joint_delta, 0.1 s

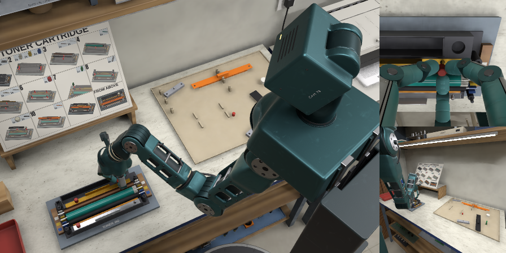R joints -20 14 109 15 -86 160, 468 170 76, 1 0 -100, -72 -69 -1, 11, tips 0 -15 151, 11 6 151, -12 7 151. Torso joints 660. Base. Camera -147 478 1252, 42 -42 -80, -68 -73 3

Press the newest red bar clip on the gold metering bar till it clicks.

R500496493500511497499t500500500i499500501m501500501 B500500500
